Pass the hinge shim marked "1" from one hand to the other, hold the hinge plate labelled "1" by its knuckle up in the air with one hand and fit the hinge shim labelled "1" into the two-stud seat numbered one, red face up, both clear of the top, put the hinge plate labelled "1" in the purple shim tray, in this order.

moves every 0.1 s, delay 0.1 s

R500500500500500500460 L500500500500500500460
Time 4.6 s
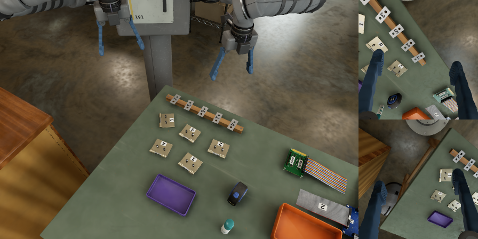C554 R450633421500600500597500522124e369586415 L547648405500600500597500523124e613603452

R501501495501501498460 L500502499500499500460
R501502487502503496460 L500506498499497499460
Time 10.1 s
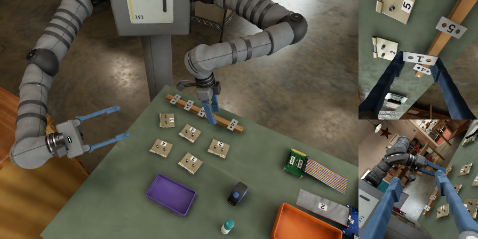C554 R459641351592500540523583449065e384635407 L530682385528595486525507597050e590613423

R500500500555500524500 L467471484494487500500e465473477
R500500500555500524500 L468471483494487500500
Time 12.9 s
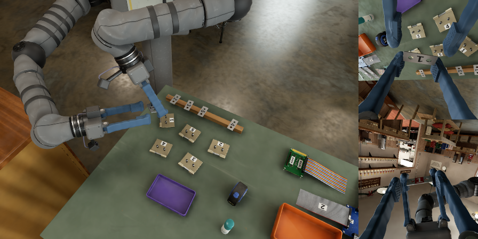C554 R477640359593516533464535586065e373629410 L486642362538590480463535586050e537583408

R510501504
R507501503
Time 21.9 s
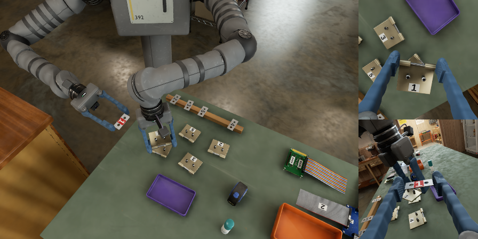C554 R453653360581502441442512420054e335643450 L486676347511598485405506469069e547616404

R497500499491504507500 L502491479495478499500e481487497
R499501498493503505500 L503491479495478499500e481489498
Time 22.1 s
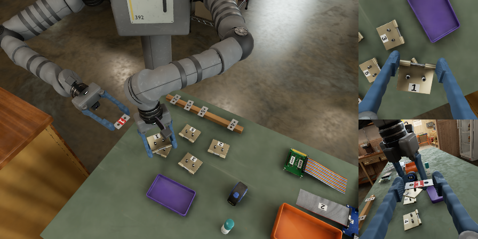C554 R453653360579502438438503421054e335637448 L487674342515598484412506453069e544613403

R506501494 L503491480494478499500e480489498
R515500488 L503491480494478498500e479488499
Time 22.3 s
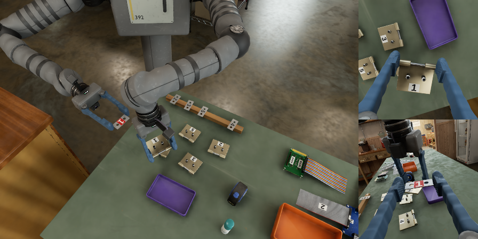C554 R453653359578501438438501422054e335636447 L487673339517597483417505445069e541612403

R527499478 L502491480494479498500e478489499
R537500470 L502489481494480499500
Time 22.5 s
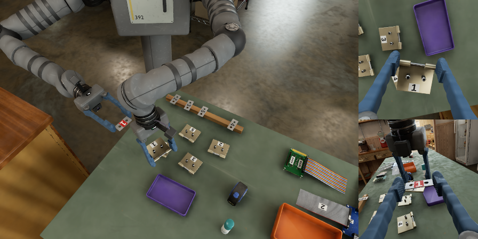C554 R459653355578501438438501422054e338636442 L488671335522596482427504432069e536610403

R544501464 L499484487495484499500
R545501464 L496478494496489500500
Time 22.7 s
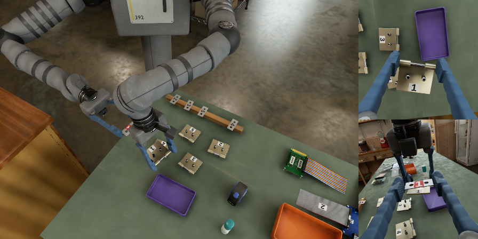C554 R465653350578501438438501422054e344636434 L488670333523596482433503426069e533608403

R538500470 L494476499498494500500
R527500477 L495480502499497500500
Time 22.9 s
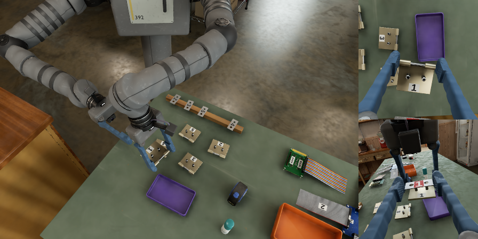C554 R472653345578501438438501422054e351636427 L487665333524595481436501423069e531606403

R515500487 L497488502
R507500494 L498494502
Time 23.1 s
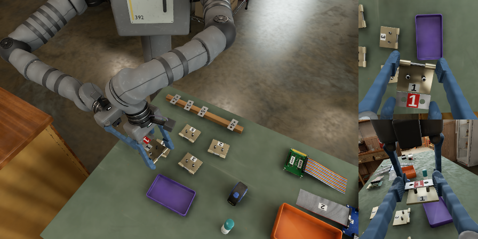C554 R476653342578501438438501422054e354636424 L486663333525595481437501422069e530604403

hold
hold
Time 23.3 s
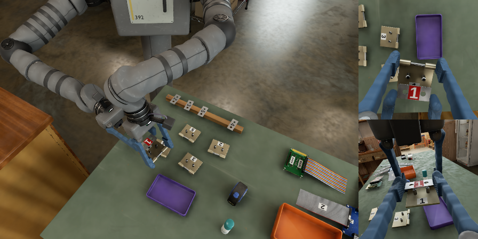C554 R476653341578501437437501422054e354636423 L486662333525595481437501422069e530604403

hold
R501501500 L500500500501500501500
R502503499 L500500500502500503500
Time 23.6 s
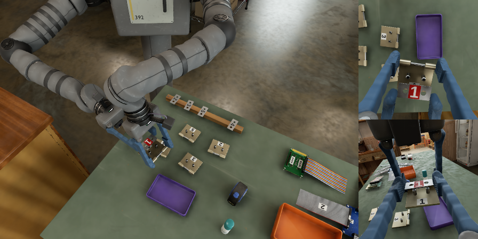C554 R476653341578501438437501422054e355636423 L486662333525595482437501422069e530604403

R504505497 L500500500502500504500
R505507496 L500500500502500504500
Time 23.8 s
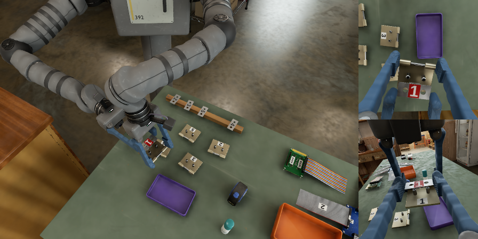C554 R477654341578501438438501422054e355637423 L486663333522596483437501422069e531604403

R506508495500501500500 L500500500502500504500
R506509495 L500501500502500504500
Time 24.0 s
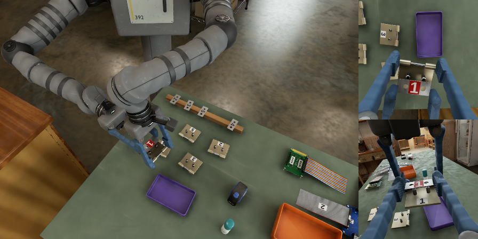C554 R478655340578501437437501422054e356638423 L486663333520597484437500422069e531604403

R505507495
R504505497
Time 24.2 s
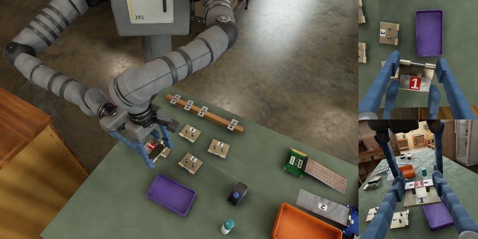C554 R479656339578501437437501422054e358639422 L486663333518597485437500422069e532605403

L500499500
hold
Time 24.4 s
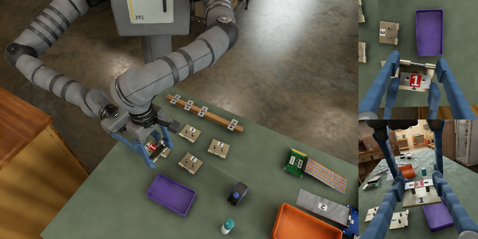C554 R479657339578501437437501422054e358639422 L486663333518597485437500422069e532605403

hold
R500501500499500500500
R500502499
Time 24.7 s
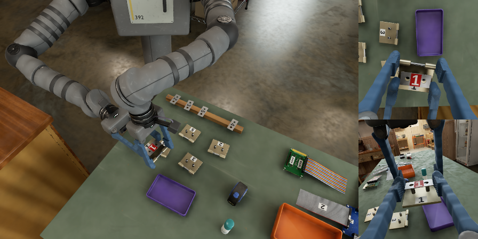C554 R479657339578501437437500422054e358640422 L486663333518597485437500422069e532605403

R500504499498500500500
R500504500
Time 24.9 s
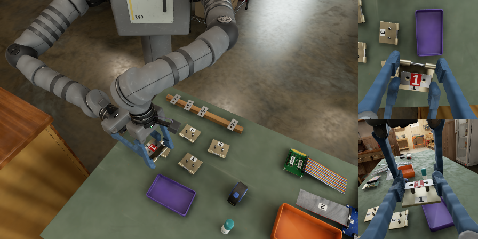C554 R479658338578501437437500422054e359641422 L486663333518597485437500422069e532605403

R500505500
R500505500
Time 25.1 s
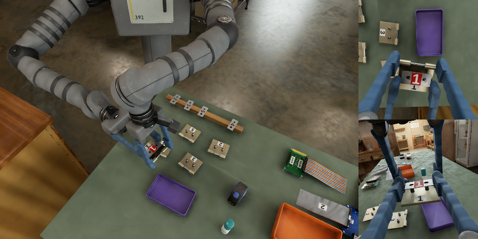C554 R479658338578500437437499422054e359642422 L486663333518597485437500422069e532605403

R500505500
R500503500
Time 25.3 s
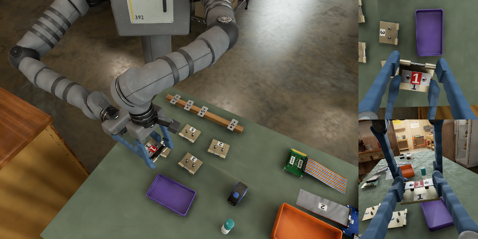C554 R479659338578500437437499422054e359643423 L486663333518597485437500422069e532605403

R500502500
hold
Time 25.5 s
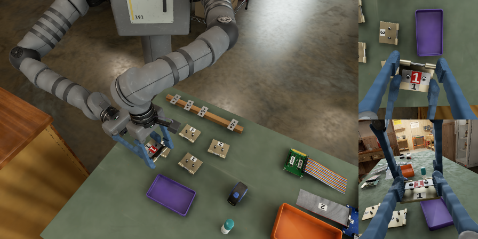C554 R479660338578500437437499422054e359644423 L486663333518597485437500422069e532605403

hold
hold
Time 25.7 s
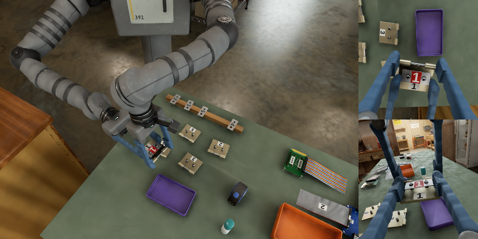C554 R479660338578500437437499422054e359644423 L486663333518597485437500422069e532605403

R500501500500500500510
R500500500500500500509
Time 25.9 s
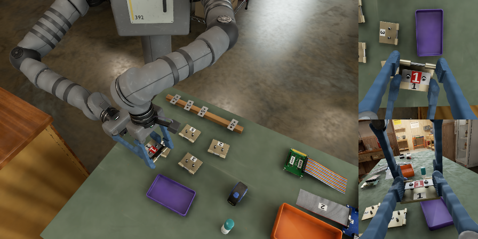C554 R479660338578500437437499422054e359644423 L486663333518597485437500422069e532605403

hold
R500500500
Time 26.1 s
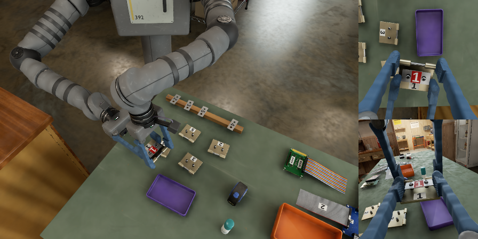C554 R479660338578500437437499422054e359644423 L486663333518597485437500422069e532605403

hold
hold
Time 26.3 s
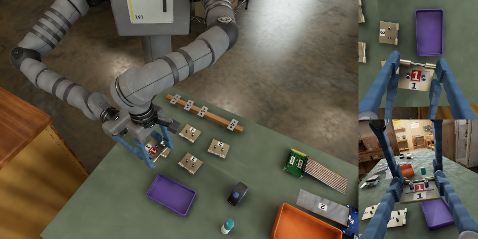C554 R479660338578500437437499422063e359644423 L486663333518597485437500422069e532605403

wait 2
R497499503 L503500498
R493497506 L506502495
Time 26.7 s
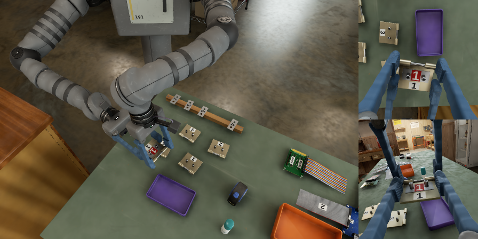C554 R479660338578500437437499422063e359644423 L486663333518597485437500422069e532605403

R485494513 L510504491500502500500
R477490519 L512505488500505501500
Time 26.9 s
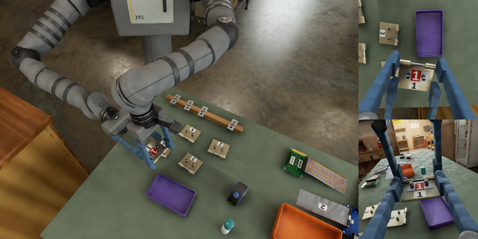C554 R478660340578500437437499422063e357643424 L487663332518597485437500422069e533605403

R468487527 L510506488500511501500
R462484532 L506506490500517502500
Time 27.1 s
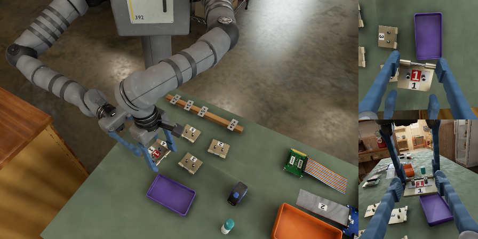C554 R472657344577500437437499423063e351641428 L490665330516597484433499426069e534606403

R458483535e460482537 L502506492499521502500
R459482535 L501506492499523502500
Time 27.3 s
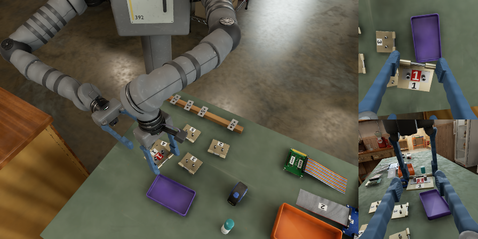C554 R466655349577500436436499423063e344638434 L490666328514597483426499432069e536607403

R466485529 L500506492498523502500
R475489522 L500506492498524501500
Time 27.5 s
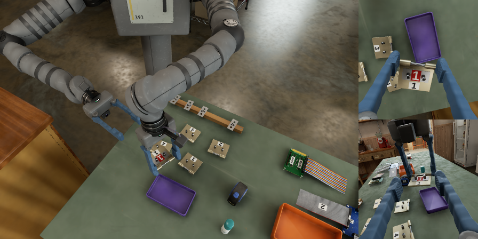C554 R459652355577500436436499423063e338635441 L490667327511597480418497443069e539608403

R486493513 L500506492498524501500
L500506492497524501500
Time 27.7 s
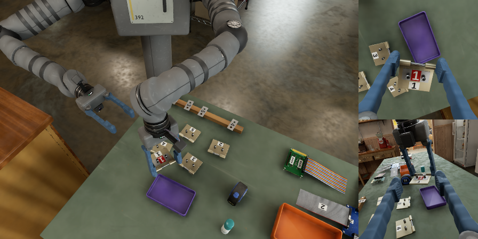C554 R455651358577500437437499423063e335634445 L490668326507597477410496456069e541610403

L500506492497523501500
L500506493496523501500
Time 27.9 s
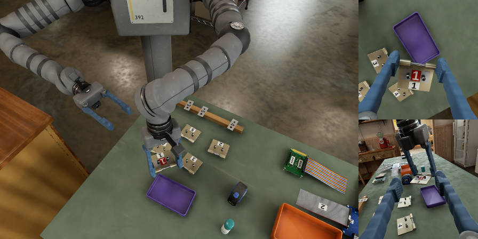C554 R454650359577500437437499423063e335634445 L490669324503597475405495469069e544611403

L500506492496523500500
L501506492496523500500
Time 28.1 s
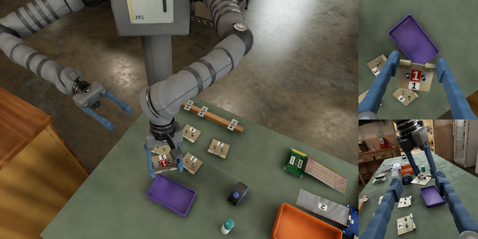C554 R454650359578500437437499422063e335634445 L490670323499596472402494483069e546612404

L501506492495523500500
L500506492495523500500
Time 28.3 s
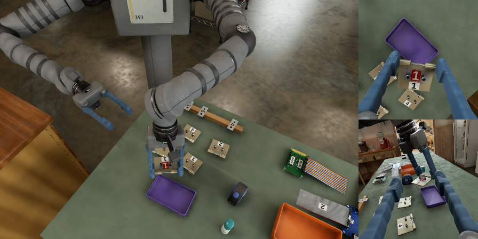C554 R454650359578500437437499422063e335634445 L491672321495595471400494497069e548614404

R500500500 L500506493494523499500
L500506493494523499500
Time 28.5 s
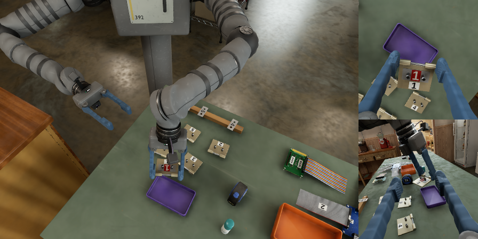C554 R454650359578500437437499422063e335634445 L491673320491594468401495511069e551615404

L500506492493523499500
L501508491493521499500
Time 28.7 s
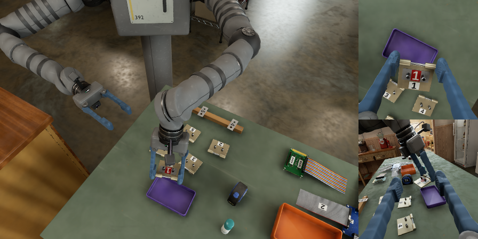C554 R454650359578500437437499422063e335634445 L491674319488593466403496525069e553617405

L501517488494518499500
L501526485496513499500
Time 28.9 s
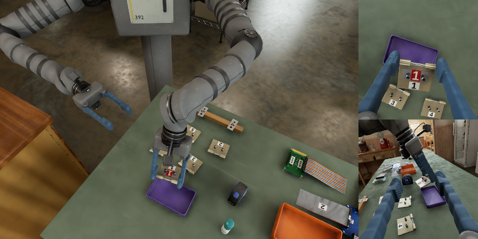C554 R454650359578500437437499422063e335634445 L491676317484592464407498537069e554619405

L502530484
L502527486499503500500
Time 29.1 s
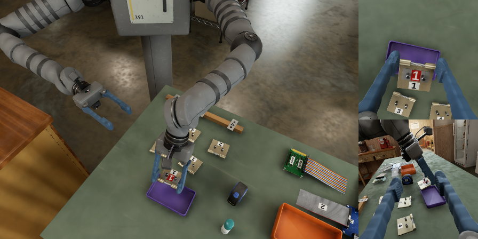C554 R454650359578500437437499422063e335634445 L491681314481591464410499544069e552622405

L501517491
hold
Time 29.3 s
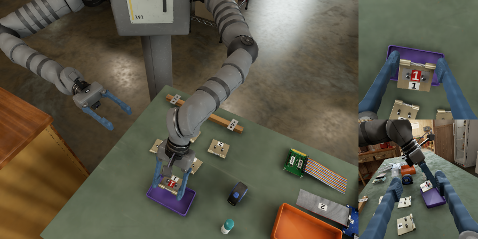C554 R454650359578500437437499423063e335634445 L491685312481591463411500545069e550624405

hold
hold
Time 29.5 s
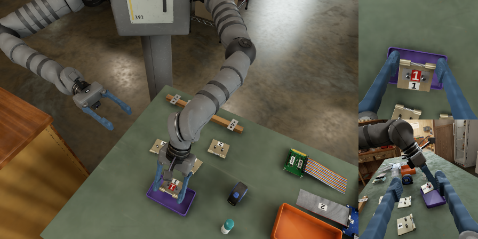C554 R454650359578500437437499422063e335634445 L492687311481591463411500545069e550624405

L499506500
L498513500499501499500
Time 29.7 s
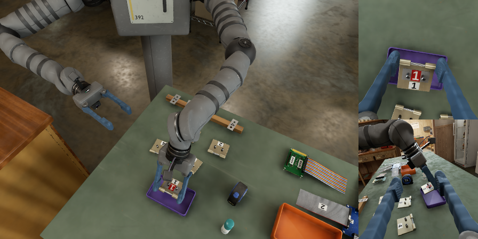C554 R454650359578500437437499422063e335634445 L491687311481591463411500545069e550625405

L498520501
L499522501
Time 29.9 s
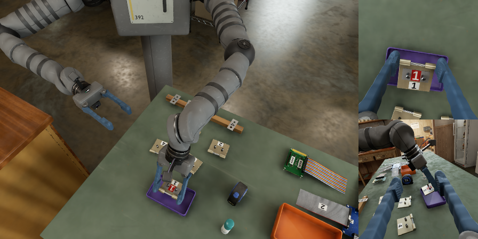C554 R454650359578500437437499422063e335634445 L491690311481591462411501546069e549626405

L499521501
L500518499
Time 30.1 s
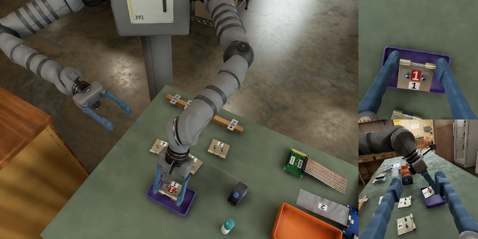C554 R454650359578500437437499422063e335634445 L491695311481591462411501546069e549629405

L499515499
L500513498
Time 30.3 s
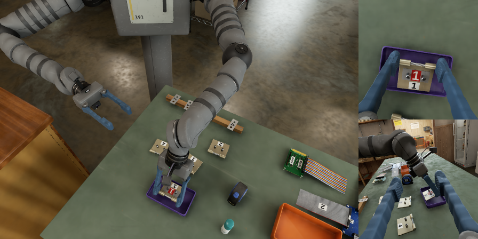C554 R454650359578500437437499422063e335634445 L491697311481591462411501546069e548630405

L499510498
L499509499
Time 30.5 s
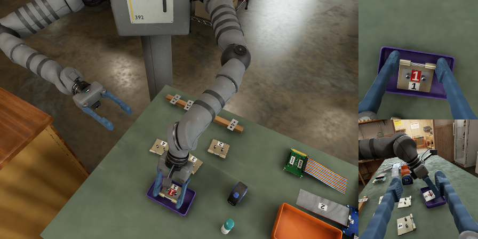C554 R454650359578500437437499422063e335634445 L491699311481591463411500546069e547631405

hold
L500503500
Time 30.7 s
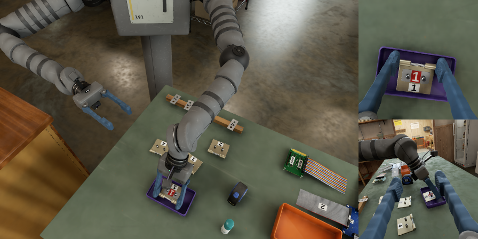C554 R454650359578500437437499422063e335634445 L490700311481591463411501546069e546632405

hold
hold
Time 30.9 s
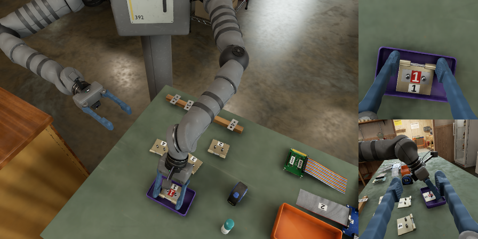C554 R454650359578500437437499422063e335634445 L490700311481591463411501546069e546632405

hold
L500501500499500500510
hold
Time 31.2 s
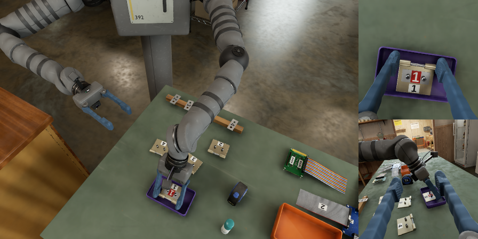C554 R454650359578500437437499422063e335634445 L490701311481591462411501546069e547632406

hold
hold
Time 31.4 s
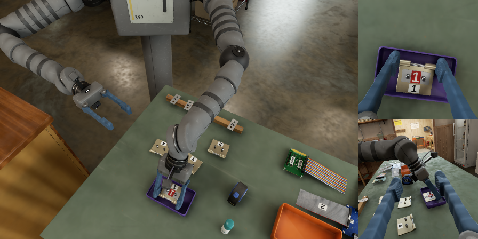C554 R454650359578500437437499422063e335634445 L490701311481591462411501546070e547632406

hold
hold
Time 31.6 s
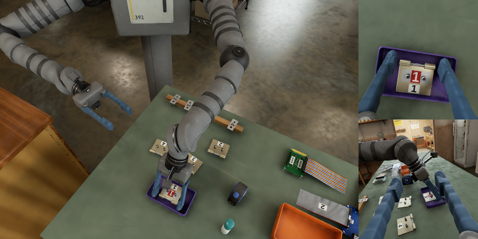C554 R454650359578500437437499422063e335634445 L490701311481591462411501546079e547632406

L500499500
L500496500
L500492500
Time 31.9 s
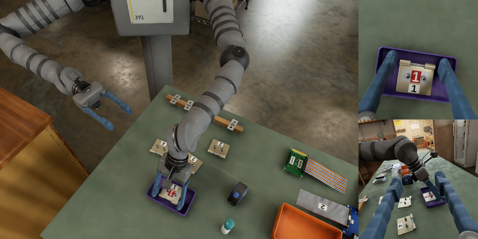C554 R454650359578500437437499422063e335634445 L490700311481590462411501546079e547632406

L500484501
L501476504e508491500
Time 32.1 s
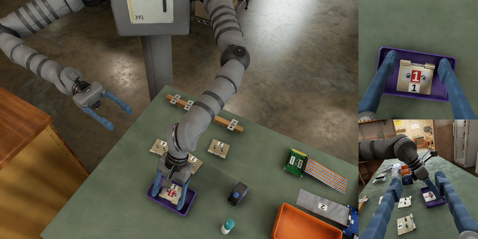C554 R454650359578500437437499422063e335634445 L490698311481590462411501546079e548631405

L503466510
L504459517
